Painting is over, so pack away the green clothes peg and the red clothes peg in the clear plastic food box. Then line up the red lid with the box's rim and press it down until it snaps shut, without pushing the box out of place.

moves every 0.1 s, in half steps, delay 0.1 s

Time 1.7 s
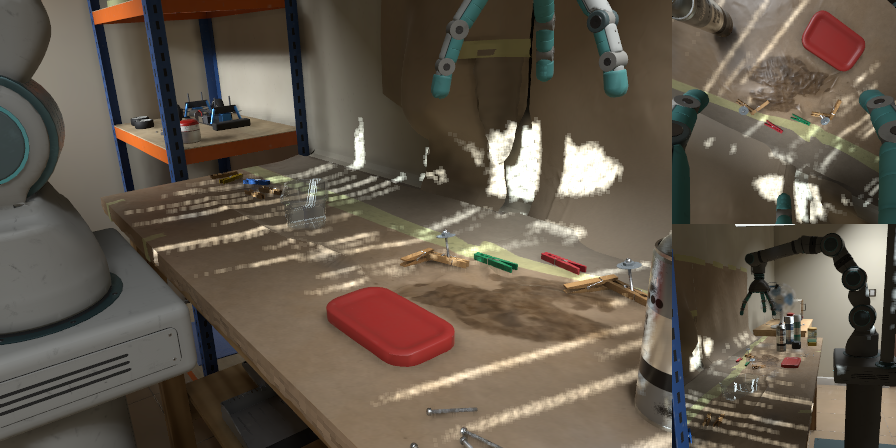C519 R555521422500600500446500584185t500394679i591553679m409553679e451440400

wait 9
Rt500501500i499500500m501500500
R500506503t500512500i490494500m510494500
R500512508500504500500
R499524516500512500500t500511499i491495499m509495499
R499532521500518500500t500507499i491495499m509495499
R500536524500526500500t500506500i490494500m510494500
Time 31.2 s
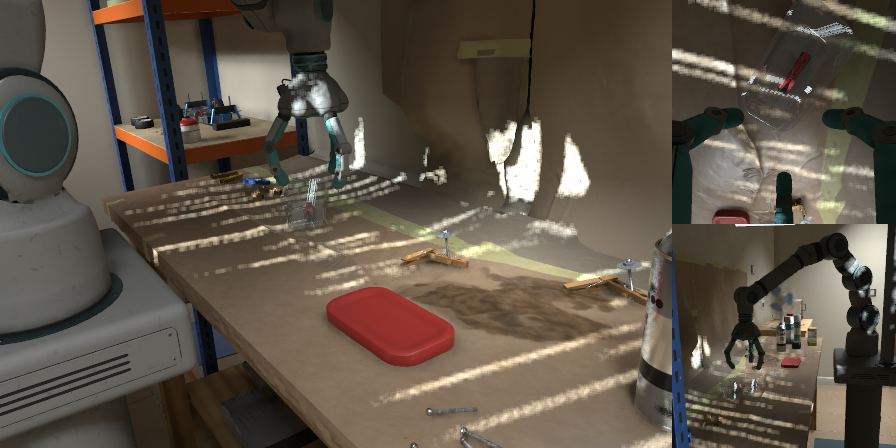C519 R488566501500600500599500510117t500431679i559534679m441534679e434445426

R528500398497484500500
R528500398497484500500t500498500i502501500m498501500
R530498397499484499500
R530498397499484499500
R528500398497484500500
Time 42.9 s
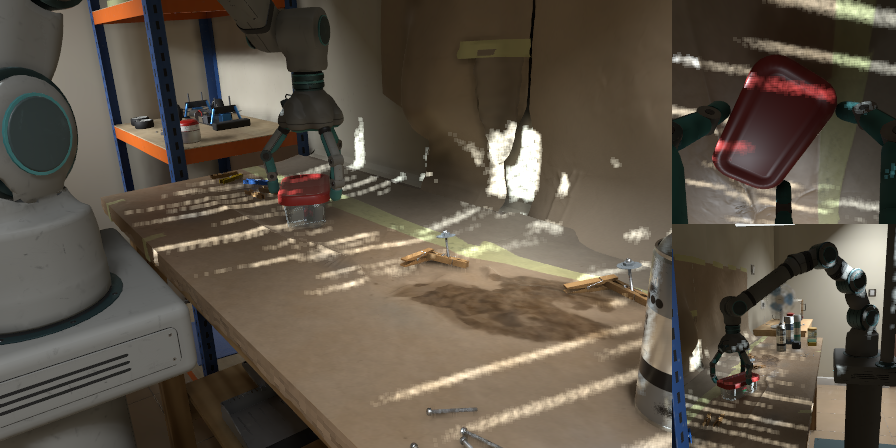C519 R484575522498600500600502501138t500421679i568539679m432539679e436455441

R500496500t500501500
R500492500
R500488500
R500482500
R500478500t500506500i495498500m505497500
R500478500t500512500i490495500m510494500
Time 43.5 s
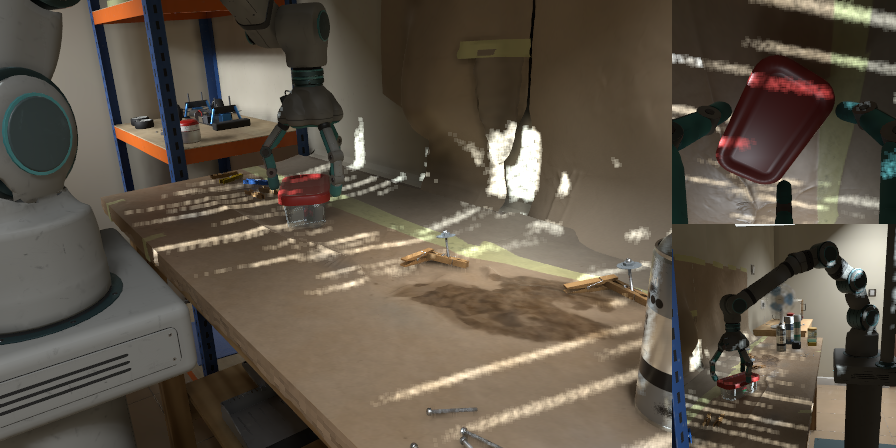C519 R484572522498600500600502501137t500421679i568539679m432539679e436454440

R500480500i490495500m510494500
R500486500t500507500i490494500m510494500
R497492500t500504500i490494500m510494500
R494496500500500497500t500504500i496497500m504497500
R494498500t500509500i496497500m504497500
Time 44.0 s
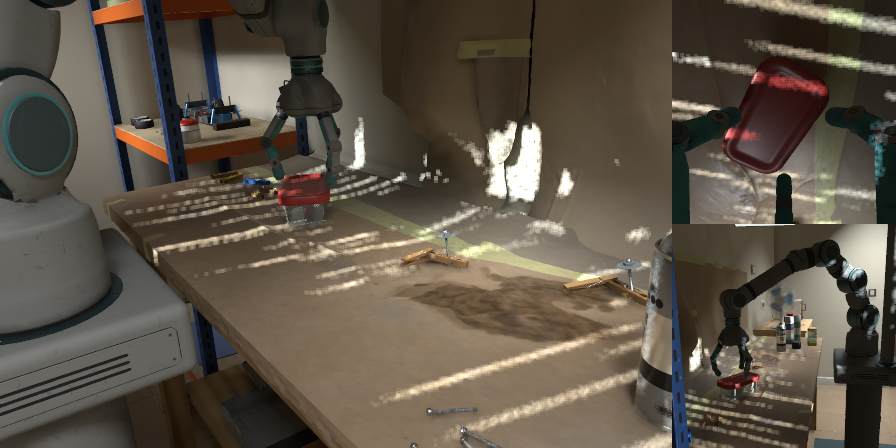C519 R484568522499600500600501501109t500434679i555532679m445532679e436453438

R496502502t500505500i497498500m503498500
R496504502t500505500
R497504500t500503499i495498499m505498499
R497506500t500509499i488494498m512494498
R499508499t500503499i496498499m504498499
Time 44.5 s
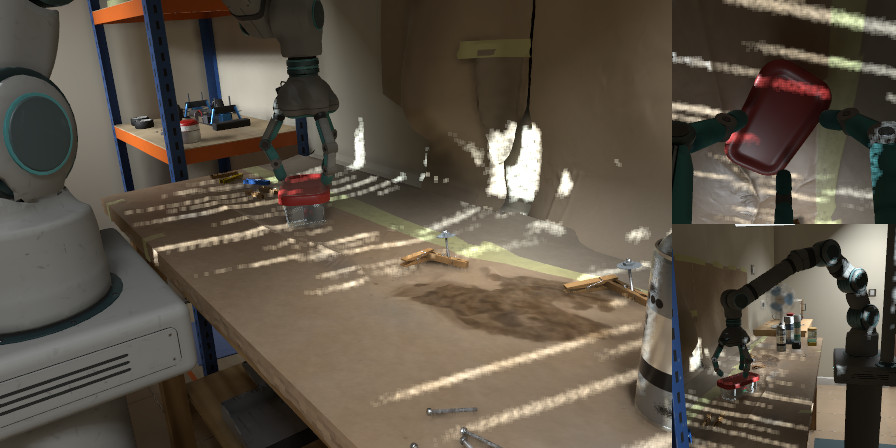C519 R483569523500600500600500501095t500442679i550528679m451528679e435453438

R499508499t500499501i503501501m497502501
R500510500
R500512500
R500514500m498501500
R499518499i502501500
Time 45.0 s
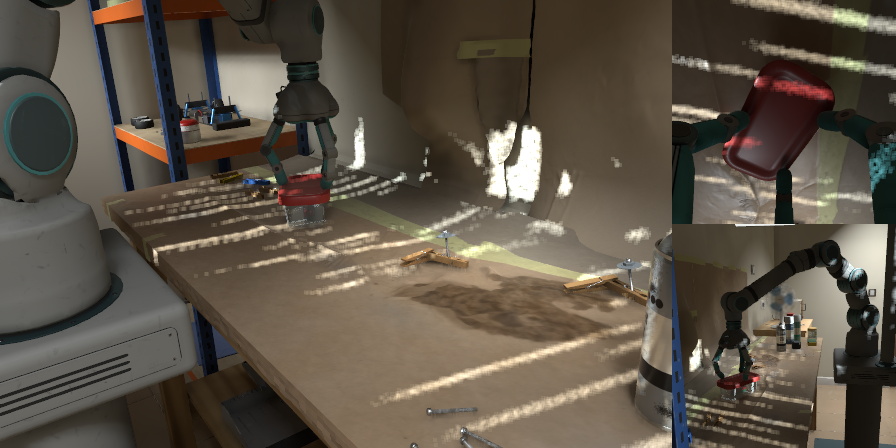C519 R483571523500600500600500501092t500443679i548527679m452528679e435453439

R499524499i502502500
R500530497i503502500
R500534497
R498538496500500500500i504502501
R498540496t500501500i505503502m500502502
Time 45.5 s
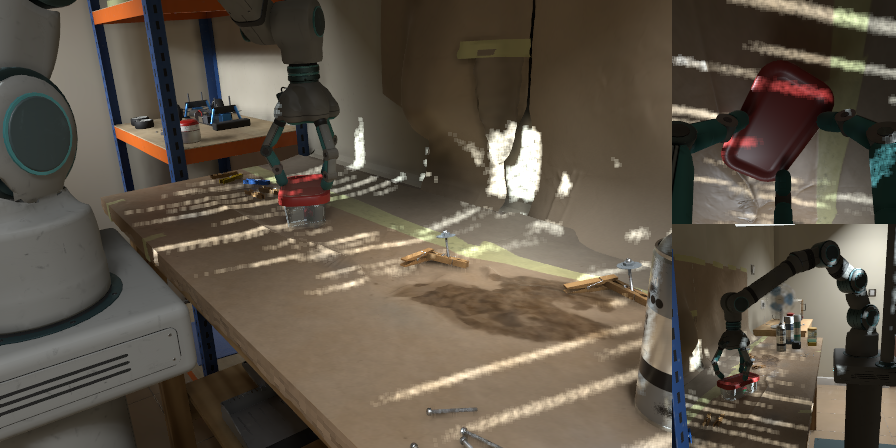C519 R483571523500600500600500502092t500443679i547527678m450527678e435454440

Rm500503502
Ri506503502
hold
R498538496t500499500i509505502m499505502
R498532496t500499501i510505503m498505503
R497522494i511506503m498506503
R498500496
R498476496t500498501i510506502m497506502
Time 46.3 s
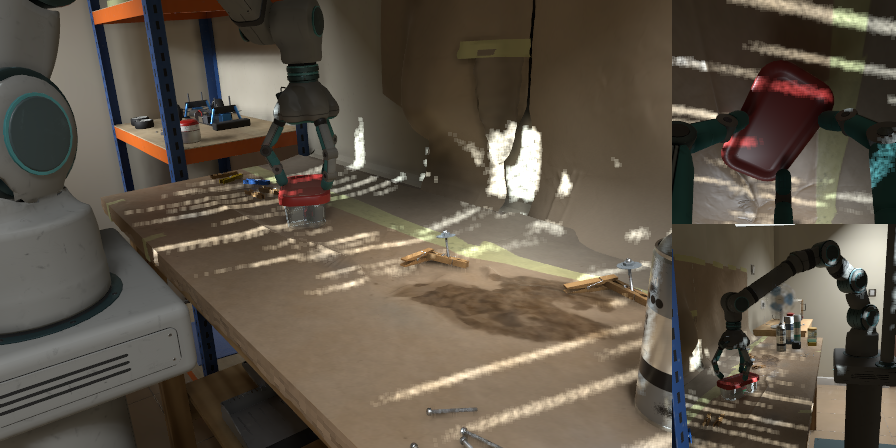C519 R483571523500600500600500502095t500443679i550529679m451528679e435454439

R500444500i508504500m497504501
R500416500t500493500i503502499m495502499
R500408500t500482499i510506498m485506498
R500412500t500481499i511506499m484506498
R500424500i509505499
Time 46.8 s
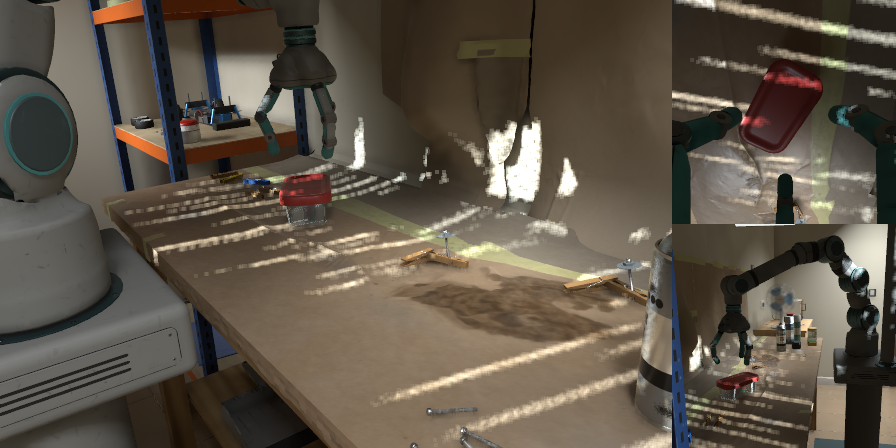C519 R482553523500600500600500502122t500430679i562536679m440536680e433449434

R500442500
R500462500
R500476500
R500490500
hold
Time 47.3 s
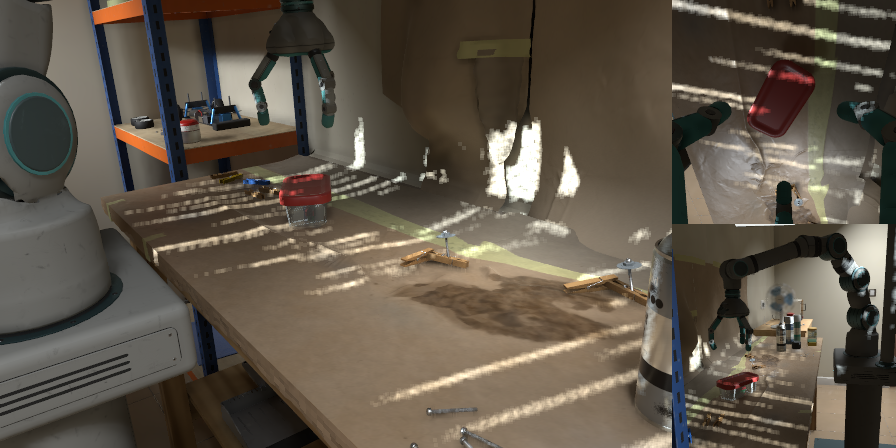C519 R483541523500600500600500502139t500421679i569540679m432539679e432446431

hold
hold
hold
hold
hold
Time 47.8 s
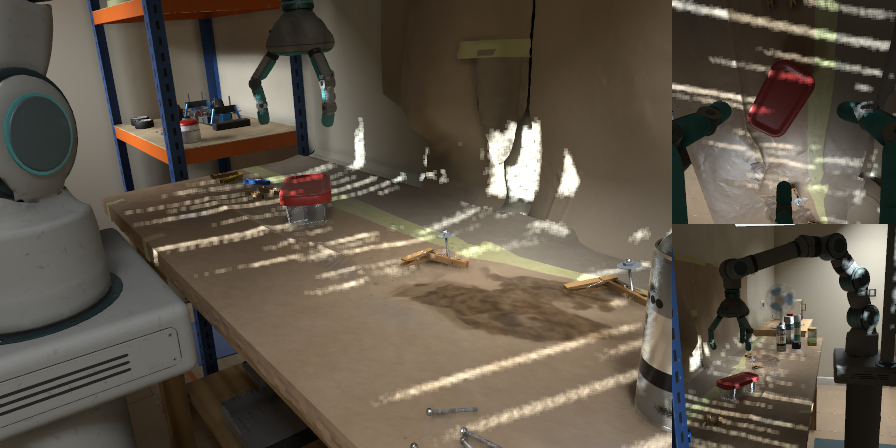C519 R483541523500600500600500502139t500421679i569540679m432539679e432446431

hold
hold
hold
hold
hold
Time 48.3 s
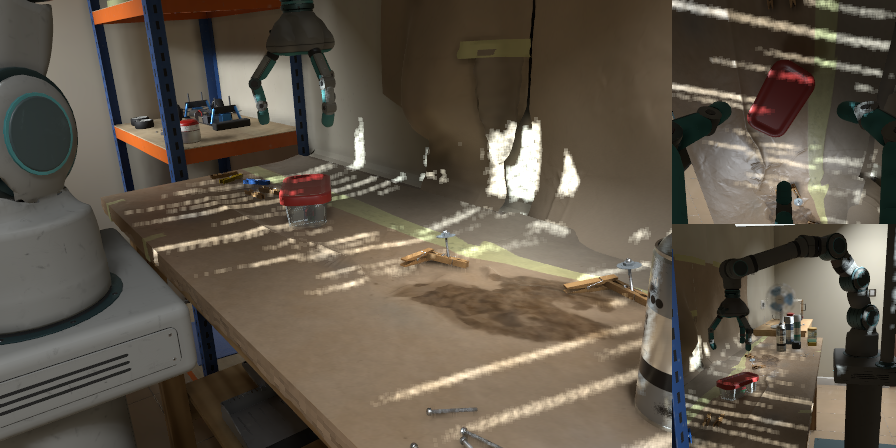C519 R483541523500600500600500502139t500421679i569540679m432539679e432446431

done
